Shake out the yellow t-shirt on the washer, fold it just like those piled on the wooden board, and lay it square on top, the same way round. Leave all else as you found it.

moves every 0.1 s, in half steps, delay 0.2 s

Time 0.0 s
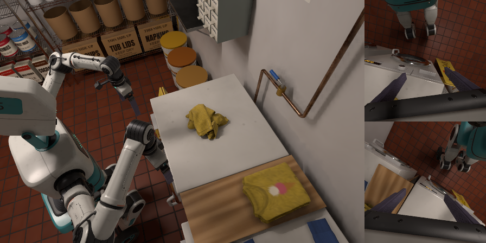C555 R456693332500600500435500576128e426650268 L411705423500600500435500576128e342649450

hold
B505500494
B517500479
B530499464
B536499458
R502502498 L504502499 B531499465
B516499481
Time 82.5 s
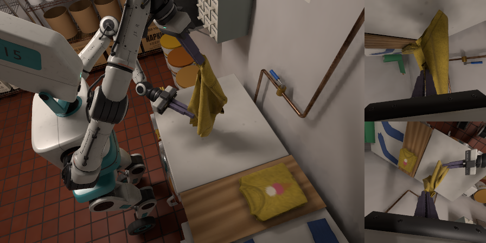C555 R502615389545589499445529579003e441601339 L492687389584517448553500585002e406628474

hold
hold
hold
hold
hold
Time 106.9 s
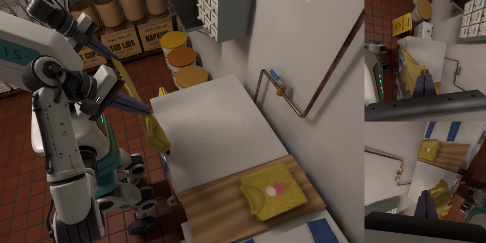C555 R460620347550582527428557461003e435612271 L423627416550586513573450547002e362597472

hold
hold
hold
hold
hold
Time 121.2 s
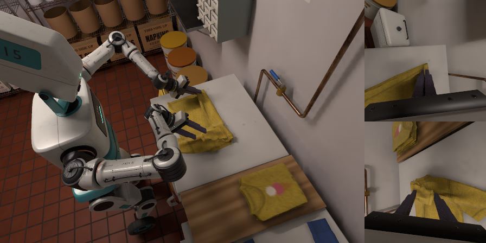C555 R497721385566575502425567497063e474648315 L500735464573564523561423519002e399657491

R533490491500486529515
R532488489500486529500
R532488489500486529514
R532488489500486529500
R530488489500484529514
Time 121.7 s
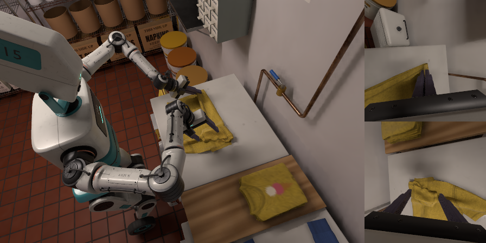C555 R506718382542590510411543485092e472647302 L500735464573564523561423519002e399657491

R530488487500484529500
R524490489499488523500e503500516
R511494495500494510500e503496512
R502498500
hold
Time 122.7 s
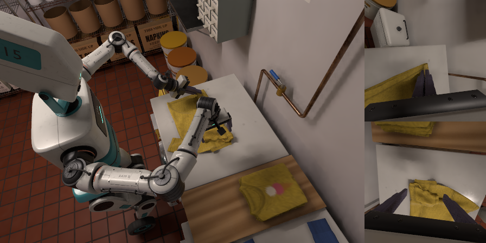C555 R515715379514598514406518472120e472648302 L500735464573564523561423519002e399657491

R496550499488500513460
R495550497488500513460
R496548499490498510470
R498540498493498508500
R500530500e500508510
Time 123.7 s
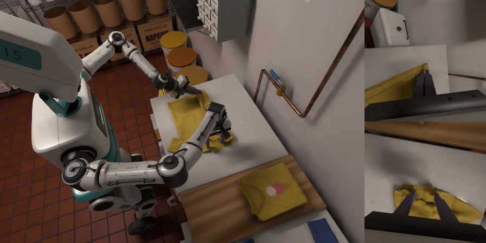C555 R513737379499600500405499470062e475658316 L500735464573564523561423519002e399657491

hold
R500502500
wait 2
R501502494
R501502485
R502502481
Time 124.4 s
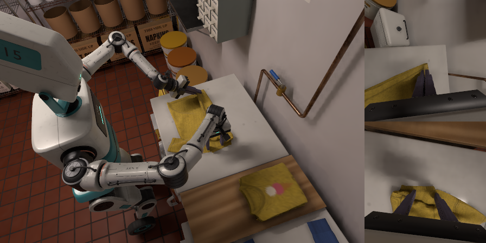C555 R513740379499600500405499470062e475659316 L500735464573564523561423519002e399657491

R502502481
R502504481
R502504481
R502504481
R502504481
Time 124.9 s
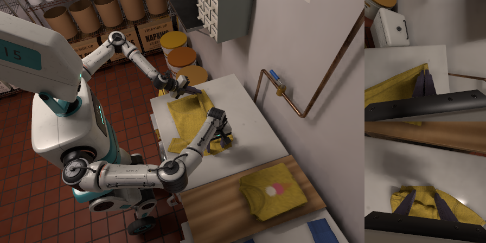C555 R513740375499600500405499470062e475659312 L500735464573564523561423519002e399657491

R502504481
R502504481
hold
R501504494
hold
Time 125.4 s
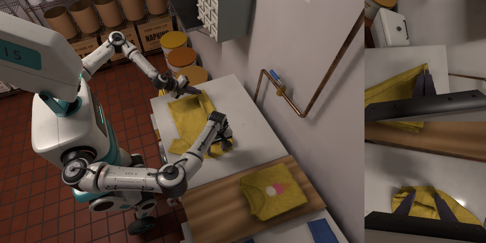C555 R514740370499600500405499470062e474659308 L500735464573564523561423519002e399657491

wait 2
R502502498 L500500500500500500519
R502496498
R500490498
R500484500
R500482500
R500482500e500486502
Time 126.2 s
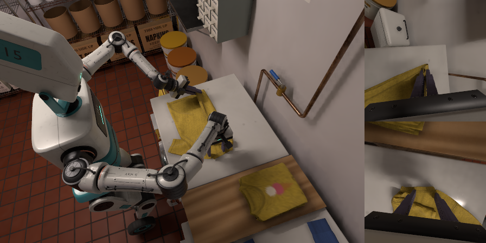C555 R514739370499600500405499470062e474659307 L500735464573564523561423519017e399657491

R500482500500500500497e500486502 L498498498500500500503
R496472499e499484496 L489486496
R489460496500500500494e495478487 L476472493500500500503
R487454495 L470464492
R483456496500502500492 L469464490498500502503
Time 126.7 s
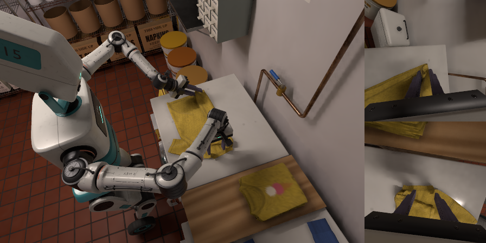C555 R513733370499600500405499470062e474656307 L499734464573564523561423519024e398656492

R470468503500500500500 L469470490496500511500e485464505
R454486506 L465480489494500520503e490458500
R447492510 L463484490493500524500e489456498
R447492510500500500496 L463484490493500524503
R447492510 L463484490493500524500
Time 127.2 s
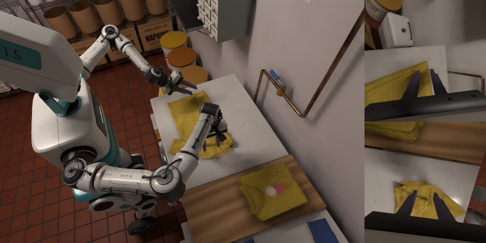C555 R506724369500600500405500470054e473650302 L490725461568570521567428521033e393649494

R447490510 L463482490493500524503
R447490510 L463482490493500526500
R446494508498500500497 L463486490491500526500
R442504507 L458500487491500526500
R438514507500500502500e500500498 L454516486490500529500
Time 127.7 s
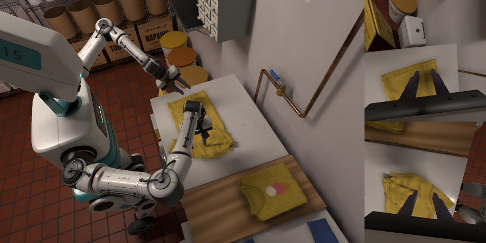C555 R491721372501600500405501470050e472648299 L479721458551585516581447525039e390640493

R436520508e500498500 L452524486490500531500
R436522508 L452526486491500533503
R434522508 L450524486491500533500
R434522508500500502497 L449524484490500531504e511504494
R436520508 L449522484492500530500
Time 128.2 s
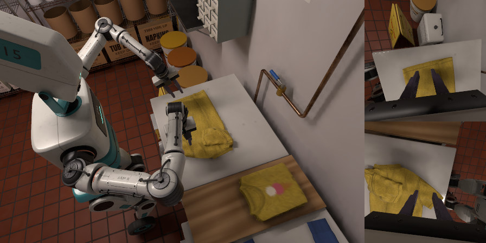C555 R475725374501600500405501470047e472648299 L467724454526596508592473529039e392639492

R442518507 L454518488492500528500
R464512504 L472512492494500518500
hold
R498500500 L500500498500500502500
hold
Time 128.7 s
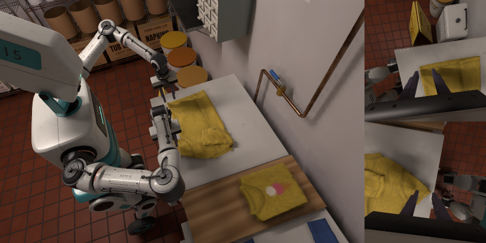C555 R460730375501600500405500470044e473650303 L455729451501600500595499530043e394642491

hold
hold
R504516501 L502518500
R509532502500500500497 L504534499500500500496
R509538504e503510505 L504540499
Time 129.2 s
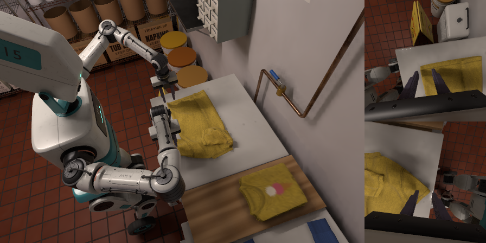C555 R459730375500600500405500470044e473650303 L455729450500600500595500530043e395642491

R507534505e502508510 L504538499
R504524501e502512502 L502528500
R502516500e502510498 L500516500
R502510500 L500510500
R500510500 L500512500
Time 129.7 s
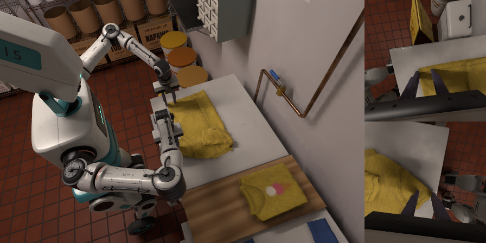C555 R461738376500600499405500470041e473653304 L456738450500600500595500530039e398646490

R500508500
R500506500500500500496 L500504500500500500496
hold
R502506502500500502490 L502504502500500500490
R504506501 L504504501
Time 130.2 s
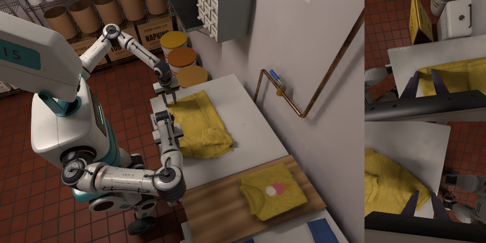C555 R461740376501600500405501470041e474654304 L456740450500600500595500530039e398647490

R504506501498500500490 L504504501500500502494
R502506500498500500495
R504506499498500502490 L502504502500500500495
L504504501
R502506500500500500495 L504504501500500502495
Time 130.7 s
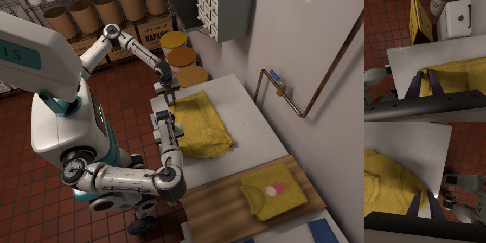C555 R462740377501600500405501470026e474654305 L457740450500600500595500530025e398647490

R504506501500500500500
R504506499498500502495 L502504502498500500495
R504506501 L505504503
R502506500500500500496 L505504503500500500497
R504506499500500500500
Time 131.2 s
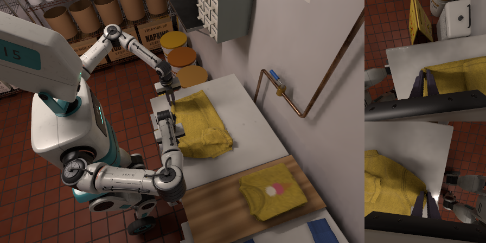C555 R463740377500600500405500470011e474654305 L458740451500600500595500530010e399647490

R504506499498500500495 L502504502500500500495
R504506501 L505504503
L505504503
hold
R502506500
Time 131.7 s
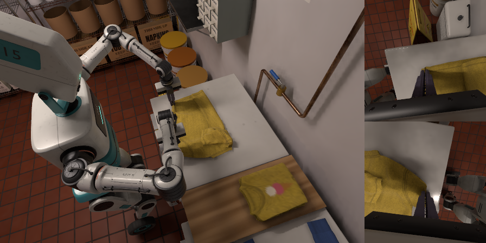C555 R464740377500600500405500470003e474654305 L459740451501600500595500530003e399647489

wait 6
R509494502502500498500 L502500502
R515482505501500496500 L505496503500500502500
R517474504501500496500 L505494503
R518470506503500495500 L504492501
R518470506503500493500 L504490501
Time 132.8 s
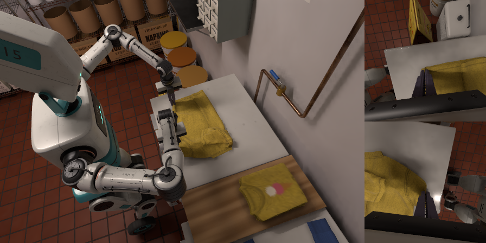C555 R466738378502600500405502470003e474654305 L459739451500600500595500530003e399647489

R520470506501500494500 L504490501
R529464510 L507490503
R538458514 L509488502
R542456515 L511488504e505488493
R544456515e498478511 L511488504e505490493
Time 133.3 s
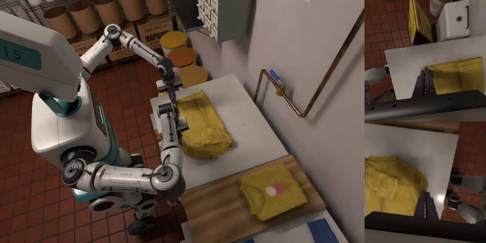C555 R472729380507600502405507470003e473650304 L461737452500600500595500530003e400647489

R547462516500500502500e499484515 L513488505499500504500
R549472516499500506500e501492524 L516490507498500509500
R549476518498500509500 L517492504498500509500
R549478518497500507500 L515494505498500509500
R549490518497500505500 L513496505498500511500
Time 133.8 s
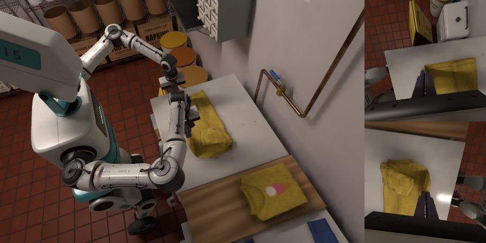C555 R484718384503600501405504470003e473646309 L464734453496600499595504530003e402646486

R553502517499498504500 L513500505496500511500
R555506519499500504500 L515502505497500513500
R553508519498500502500 L513502505497500513500
R549518518498500502500 L513504505497500513500
R544530515498500502500 L511508506495500515500
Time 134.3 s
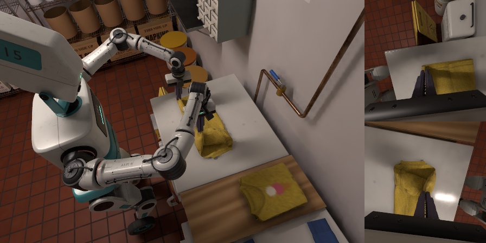C555 R498716389497600499405497470003e474648319 L468733454486599496594514530003e408649481

R544534515498500502500e496516548 L511508504495500515500
R542532515500500502500 L511508502497500515500
R531526512500500502500 L506506501496500511500
R520526506 L504506501498500509500
R515522505 L505506503498500509500
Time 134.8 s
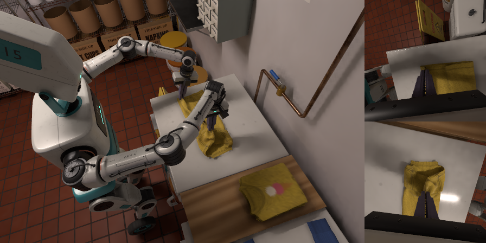C555 R510723394493600498405493470003e473653333 L471734456473596492591529529003e417655472

R513522505500500500500 L504504501498500509500
R513522505 L504506501499500506500
R513518505498500500500 L504506501499500506500
R507512503
hold
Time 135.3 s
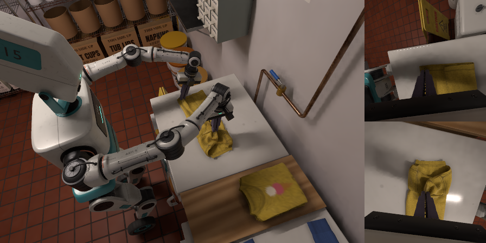C555 R515730395492600498405492470003e472658339 L473736456466593489589536528003e422660464

R500500500
R500498500500500502500
hold
hold
R504500499 L496500499
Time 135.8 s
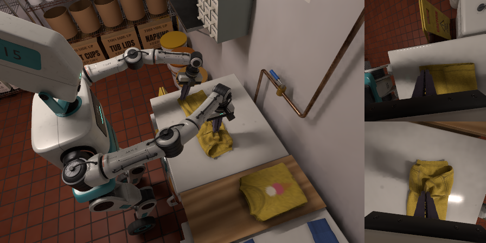C555 R516731396492600497405491470003e471659342 L473736456464593489588538528003e423662461

R505500497502500498500 L489500498498500500500
R505500497 L487500497
R507498496502500498521 L489500496498500500521
L493500497500500500500
hold
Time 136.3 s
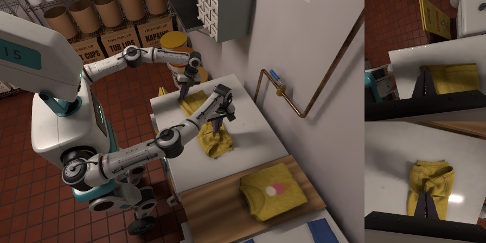C555 R517731395493600498405492470003e471659341 L471736456464593489588538528003e422661464

L498500500
hold
hold
hold
hold
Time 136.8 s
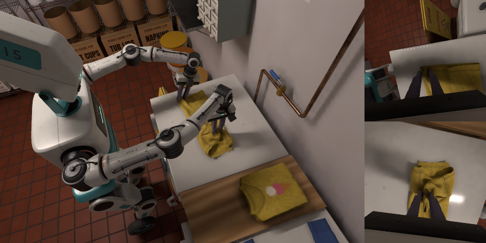C555 R517731395493600498405493470024e471659341 L470736455464593489588538528024e421660466

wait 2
R502500500500500498500
R506496501499500496500 L506496501501500496500
R511492504501500494503 L513492503502500489503
R513490503503500493500 L516488507503500487500
R513490503503500493500 L518488506504500489504e492476508
R515490503503500493500 L517490504504500489500e493478508
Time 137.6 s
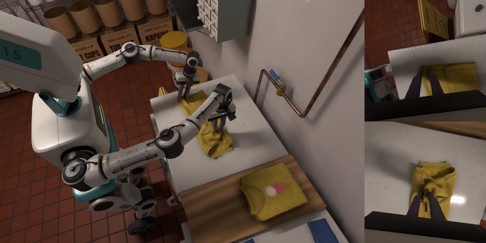C555 R519730396496600499405496470024e471658340 L472735456469594490590533528025e420659467

R513492503502500491500 L517490504503500487500
R515490503504500489500 L522490507505500485500
R517490504504500489503 L528490508505500485500
R519490504504500489500 L531492510504500483500
R517490504504500489500 L531492510504500483504
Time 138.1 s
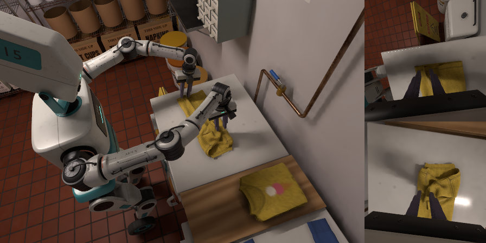C555 R523727396505600501405505470031e472656337 L478732458481598494593520529028e417653471

R517488504504500489500 L531492510506500482500
R515486503504500489504 L530490508506500482507
R503472505 L524482509505500485500
R487456507500500498503e497470497 L520472508503500487500
R479448509e496466499 L518466506503500487500
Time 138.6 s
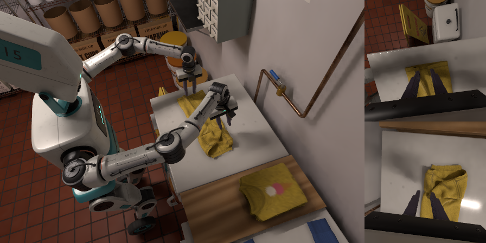C555 R527724397515599505406515470034e473654334 L486730460496600499595504530035e415651473

R479448509e492468493 L516466507503500487505
R479448509 L516468507504500489500
R481450506 L516470507502500489500
R489470505 L511480504501500494500
R496492501500500500503
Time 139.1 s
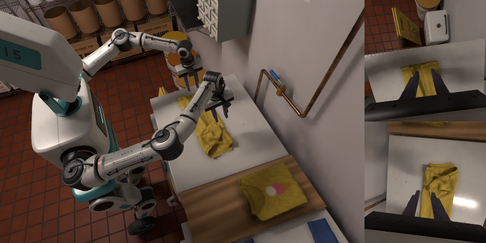C555 R522709400515599505406516470037e472646333 L490721462508600502595492530040e412645476

R500500500
hold
hold
hold
hold
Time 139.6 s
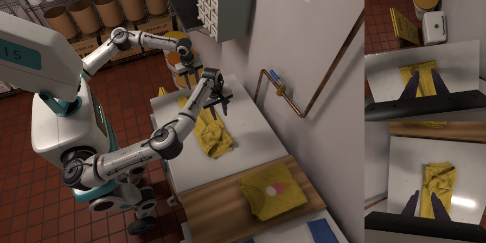C555 R521707400515599505406516471040e471644333 L491719462510600503595490530040e412644476

R480504511507512503500 L504502501502514500500
R458508524511526506500 L511504504504528499500e505500493
R451508527514530507500 L513504505504534501500
R452508525514530507500 L513504505504534501500
R454508524512532508500 L513504503504534499500
R452508525512532508500 L515504503504534499500
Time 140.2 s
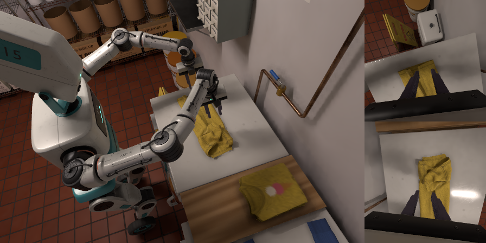C555 R514708404513599509402514486040e472644330 L493720463510599503599490513040e413645475

R451506527514530507500e501496487 L515504505504534499500
R452508525514530507500e499490488 L513504503504534499500
R454506524514530507500e500494492 L513502503506534499500
R453508527514530507500 L513504503506534501500
R453508527514530507500 L515504505504534501500
